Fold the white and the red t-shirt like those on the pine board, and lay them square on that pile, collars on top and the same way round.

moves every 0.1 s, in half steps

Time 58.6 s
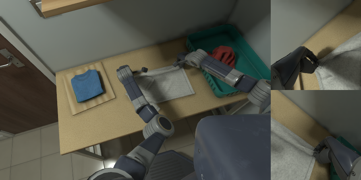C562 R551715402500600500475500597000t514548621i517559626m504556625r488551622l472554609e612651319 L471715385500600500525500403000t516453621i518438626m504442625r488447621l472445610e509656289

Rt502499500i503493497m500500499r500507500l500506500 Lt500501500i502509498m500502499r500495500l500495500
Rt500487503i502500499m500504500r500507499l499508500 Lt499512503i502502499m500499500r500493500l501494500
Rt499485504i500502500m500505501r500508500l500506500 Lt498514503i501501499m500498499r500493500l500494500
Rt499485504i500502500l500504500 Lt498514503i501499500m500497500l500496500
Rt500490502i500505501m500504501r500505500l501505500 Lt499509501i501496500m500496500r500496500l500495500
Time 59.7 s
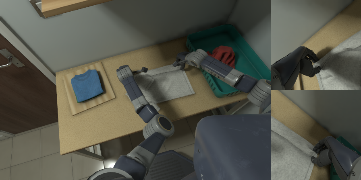C562 R551715402500600500475500597021t515529625i521565625m504565626r488565621l473567609e612651319 L471715385500600500525500403020t515471624i521436625m504435625r488435621l472433610e509656289

hold
Rt500497500i500503500m500503500r500503500l500503500 Lt500503500i500497500m500497500r500497500l500497500
R498496496r500503500 Lt500503500
L499496498
hold
Rt500497500i500503500m500503500r500503500l500503500 Lt500504500i500497500m500497500r500496500l500497500
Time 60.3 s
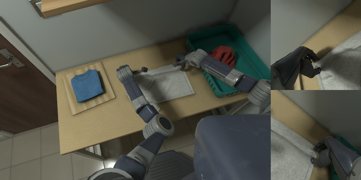C562 R551715402500600500475500597028t515526625i521568626m504568626r488569621l473571609e612651319 L471715385500600500525500403027t515474624i521432625m504432625r487432621l472429610e509656289

Rt500497500
Rr500503500
hold
R499496498t500497500i500503500m500503500r500503500l500503500 L498498496t500503500i500497500m500497500r500497500l500497500
R499492498t500497500 L498492496
R500484496t500497500i500503500m500503500r500503500l500503500 L500486496t500504500i500496500m500496500r500497500l500496500
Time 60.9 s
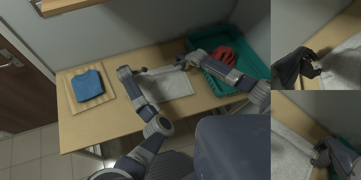C562 R551714402500600500475500597037t515521624i521573626m504573626r488574621l473575609e612651319 L471714385500600500525500403037t514479624i521427625m504427625r487426621l472425610e509656289

R501468493t500496500i500504500m500504500r500504500l500504500 L501470493t501504500i500496500m500496500r500497500l500496500
R500454491i500503500r500503500e513480507 L501454490i500496500m500496500r500497500l500496500
R500450488t501495500i500505500m500505500r500505500l500505500 L502448487t500504500i500496500m500496500r500496500l500496500
R504454486 L503452485t500503500
R504460482502500499500 L505462479
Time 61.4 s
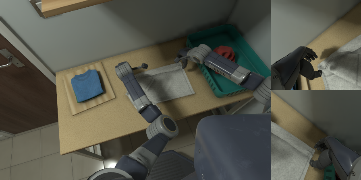C562 R552703400500600500475500597048t515516624i521578626m504579626r488579621l472581609e616647319 L472703383500600501525501403048t515485624i521422625m504422625r487421621l472419610e512655288

R505466479503500501500 L508468473503500501500i500499500m500499500r500499500l500499500
R505472472503500501500t500499500 L512472464t500501500
R508472464503500501500 L519474455503500501500e528510469
R510474456503500501500e529502478 L523476446504500500500e532514458
R513474452503500501500e529504473 L527476437i500499500m500499500r500499500
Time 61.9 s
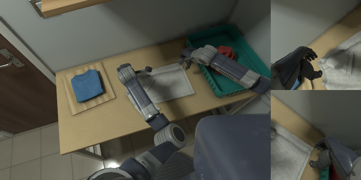C562 R554696393499600503475497597050t515515624i521579626m504579626r488580621l472582609e623648314 L476696374499600503525504403050t515486624i521421625m504421625r487420621l472418610e520658279

R514476447504500500500e528506469 L532478430503500501500
R513480440504500500500e530508463 L536480424503500501500
R515482435503500501500 L538482415503500501500
R517484434503500501500 L543486411503500501500t500501500l500499500
R517488436 L540490414e504524411
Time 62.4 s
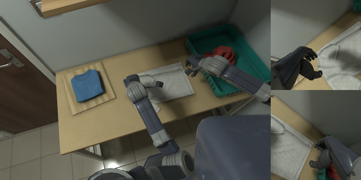C562 R559690376498600507475492597050t515514624i521579626m504579626r488580621l472582609e631651302 L487690351498600508525508404051t515486624i521420625m504420625r487420621l472418610e525666256

R515492440501498502500 L536492424500500500500e500518420
R511496453 L528496439500500500500e496514434
R506498469502500499500 L520500457500500500500e495508453
R503498485 L509500479
L501500493
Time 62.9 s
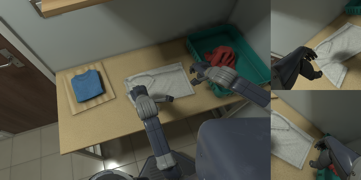C562 R562689365498600509475491596050t515514624i521579626m504579626r488580621l472582609e635654293 L494689337497600509525509404052t515487624i521420625m504420625r487420621l472417610e524670239

hold
hold
R498498496
hold
L500500496
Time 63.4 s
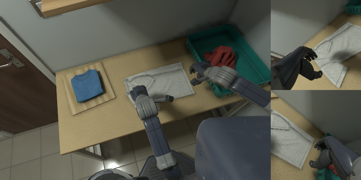C562 R562689365498600509475491596050t515514624i521579626m504579626r488580621l472582609e635654293 L494689337498600509525509404052t515487624i521420625m504420625r487420621l472417610e524670240

L501502497
hold
hold
hold
R498506496 L501504490500498500500
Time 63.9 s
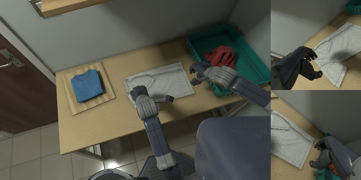C562 R562689365498600509475491596050t515514624i521579626m504579626r488580621l472582609e635654293 L494689337498600508525509404052t515487624i521420625m504420625r487420621l472417610e524670239

R498514492497500499500t500502500i500499500m500499500r500499500l500499500 L504512482499496498500t500499500r500501500l501501500
R496522489t500501500 L507522476497494499500t500494500i500502500m500501500
R495528487497500499500r500498500 L508528473497490499500t500498500m500502500r500502500l500502500e509492466
R496526489t500501500i500499500m500499500l500499500 L505526479499490498500t500494500i500503500e566446480
R498520492497500499500 L506522481497494499500t500501500i500501500e600410496
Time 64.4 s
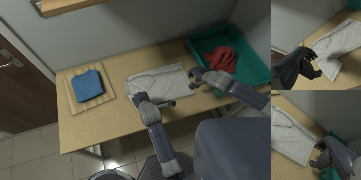C562 R561696362498600506475494597048t515516624i521578626m504578626r488578621l472581609e634656290 L496696331499600507532507406045t515482624i521422625m504421625r487421621l472419610e529665232

R499518494 L507522483497496499500e567432498
R496518493 L503520485498494501500e534460495
R493518492499500498500i500499500m500499500r500499500l500499500 L501520486498494501500t500501500r500501500l500501500e529462498
R495528491497500499500 L502530483497492499500t500495500i500502500m500501500e531456503
R498542492496500500500l500499500 L504542482496488497500t500499500i500501500m500502500r500502500e527460504
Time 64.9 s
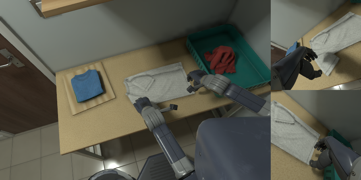C562 R560702361499600504475496597047t515516624i521577626m504577626r488578621l472580609e633658289 L498702327498600504537505407046t515483624i521423625m504422625r487422621l472420610e542650232

R499550494t500505499i500497499m500498499r500499500 L506550485496486497500t500496500i500502500l500501500e522466511
R498552496497500499500t500501500i500499500m500499500 L502552492497488499500t500501500i500500501e520468521
R498548496 L500548496e514476526
R496542497 L498542496e508486523
R499532498 L498532496500500500500e505492518
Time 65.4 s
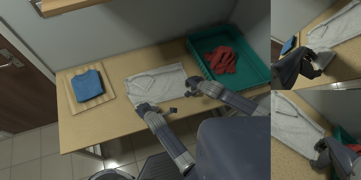C562 R560716360499600502475498597044t515517624i521576626m504576626r488577621l472579609e630662286 L498717325499600502545502411043t515482624i521424626m504424625r487423621l472421610e547643236

R499520498 L498522496i500500499e503494514
R499510498 L501512497
hold
L499504498
Rt500502500i500498500m500498500r500498500l500498500 Lt500499500i500503500m500502500r500502500l501502500
Rt500507499i500496499r500493500l500493500 Lt501493499r500505500l501505500
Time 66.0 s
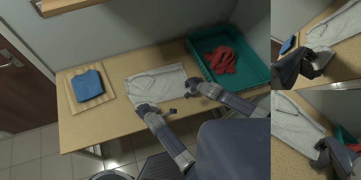C562 R560718360499600502475497597044t515517624i521576626m504576625r488577621l472579609e630663285 L498718326499600502545502411043t515482624i521423625m504424625r487423621l472421610e547642238

Rt501514498i500492499m500496499 Lt501484497i500508499m500504499
Rt501519496i500490498m500495499l500495500 Lt502476494i500511498m500506498l500504500
Rt501516497i500490499m500493499r500497500l500497500 Lt502478495i500512498m501507499r500503500l500503500
Rt500511497i500492498m500493499r500496500l500496500 Li500510498m500507499r500504500l500504500
Rt500504499i500495499r500496500l500495500 Lt500495499i500506499m500505500r500505500l500505500
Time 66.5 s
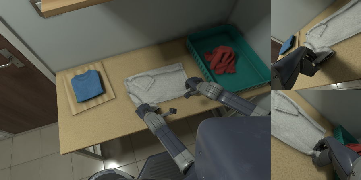C562 R560718361499600502475497597015t516537621i521565624m504570624r488569621l472571609e630663285 L498719326499600502545502411009t517457619i521435623m504431624r487430621l473428610e547642238

Rt500499501i500497500m500496500r500495500l500495500 Lt499502501i500503500m500504500r500506500l500506500
Rl500496500 Lt499505503i500501501m500503501r500505500l500505500
Rt500500501i500498500m500497500r500497500 Lt499506503i500500501
R500500496499500498500t500503500i500497500m500496500r500497500l500497500 Lt500502501i500501500m500502500r500503500l500503500
Rt500506498i500495499m500495499 Lt500497500i500503500m500504500r500503500l500503499
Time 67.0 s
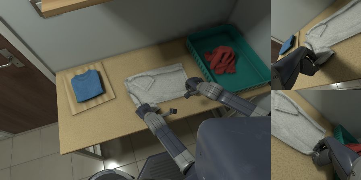C562 R560718360499600502475498597011t516538622i521562624m504566624r488563621l472565609e630663285 L498718326499600502545503411011t516462622i521438624m504434624r487437621l473434610e547642238

R499500498t500504499m500496500r500497500l500497500 Lt500498500i500502500m500503500
Rt500503499i500496499m500497500r500497500 Lt500498500i500502500m500503500
Rt500504499i500496499m500497500l500498500 Lt501493498i500506499m500505499r500502500l500502500
Rt500507498i500495499m500496499l501498500 Lt501492497
Rt501514494i499491497m501494498r500499500 Lt501486494i499510497m500507498r500502500
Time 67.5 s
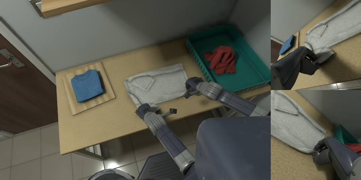C562 R560718360500600502475498597002t516543620i521558624m504561624r488559621l472561609e630663286 L498718326499600502545503411002t517456621i521440624m504439624r487440621l472438609e547642238

Rt502516493i499489496m501494498r500498500l500498500 Lt501485493i499511496m500506498r500502500l500502500
Rt503519491i499486495m500494498l500498500 Lt502482491i499514495m500506498l500502500
Rt503519490i500485494m500494498r500498500 Lt503481490i499515494m501506498r500502500l500502500
Rt503520489i499484494m500494498r500498500l500498500 Lt503479489i499516494m501506498
Rt503521489i499483494m500494498r500498500l500498500 Lt503479489i499517494m501506498r500502500l500502500
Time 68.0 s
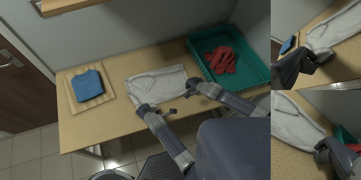C562 R560718360500600502475498597000t516546620i521559624m504557623r488557621l472559609e630662286 L499718326499600502545503411000t516454620i520440624m504442623r487442621l472440609e547642238

Lt503478489m500507498
Rt504521489i499482493m500493498r500498500l500498500 Lt503478488i500518493
Ri499481493r500498500l500498500 Lt503477488i500519493m500508497r500502500l500502500
Rt504522488m501493497 Li500520493
Ri500480492m501492497r500498500
Rl500499500 Lt503476487i500520492m501508497r500501500l500501500
Ri500480492 Li500520492r500502500l500501500
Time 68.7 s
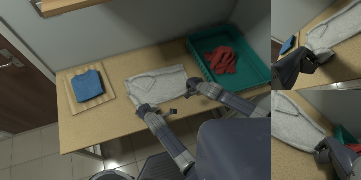C562 R560718360499600502475498597000t514546620i519559625m504556624r488553622l472555609e630662286 L498718326499600502545503411000t517454621i521440625m504444624r487446621l472444609e547642238

Rt505523488l500499500
Li498520492l500501500
Rm501492497r500499500l500499500 Lm500507497
Rt505524487i500479491 Lt502475487
hold
Lt502475486i496521492m500507497l500501500
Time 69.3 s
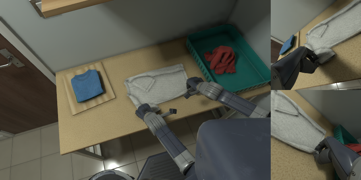C562 R560718360499600502475498597000t513546621i517559625m504555624r488552621l472554609e630662286 L498718326499600502545503411000t518453621i524440626m504445624r487447621l472445609e547642238

Lm500508497r500501500
Lt502475486i497522491
Ll501501500
Lt503474485i499523490r500501500
Li496522491m501507497l500501500
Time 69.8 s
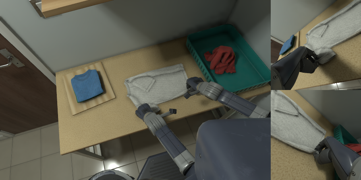C562 R560718360500600502475498597000t513546621i517559625m504555624r488552621l472554609e630662286 L498718326499600503545503411000t518452621i526441626m503447624r487449621l473447609e547642238

Lm501507497r500501500l500501500
hold
Li499524490
hold
hold
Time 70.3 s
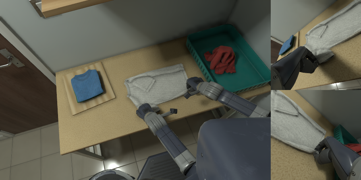C562 R560718360499600502475498597000t514546621i517559625m504555624r488552621l472554609e630662286 L499718326499600503544503410000t517452621i515439626m503448624r487449621l472447609e547642238

hold
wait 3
R499500498 L495498498t502475486
R500496500 L494490501
R498490501 L495480507500502500500
R498486501l500499500 L495470512500504500500
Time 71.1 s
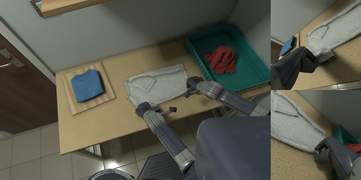C562 R560717361500600502475498597000t514546621i517559625m504555624r488552621l472554609e630662286 L498715327499600502543502410000t518452621i516439626m503448624r487449621l472447609e547642239

R497482504 L494466515500504500500
R497482504e505490513 L493464517500504500500
R497484504 L493466520500506500500
R497486506 L492470523500506500500
R495488507 L491472525500506500500
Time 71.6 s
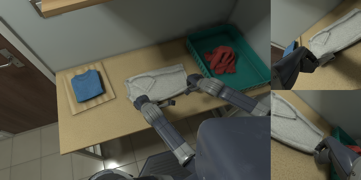C562 R560713362500600502475498597000t514546621i517559625m504555624r488552621l472553609e630660289 L497707332499600501539502408000t518452621i516438626m503448624r487449621l472447609e547641243

R495490507 L491474530499508498500
R496490509 L490476533499508498500
R497490511 L489476534500508500500
R497492511498500501500 L489478534502508499500
R495492512 L488480536502508499500
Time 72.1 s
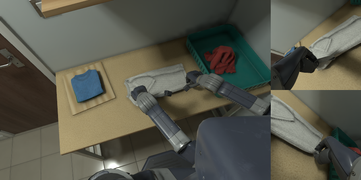C562 R559711366499600501475499597000t514546621i517559625m504555624r488552621l472553609e630659292 L494700343500600501532501405000t518451621i516438626m503448624r487449621l472447609e545642254

R495492512499500498500 L489484538500508500500
R495494512 L489486538499508498500e487494548
R495496512 L488492536499508498500e486494546
R497498511500500500500 L488496536500508500500e484496543
R496500509497500499500 L490502535500508500500
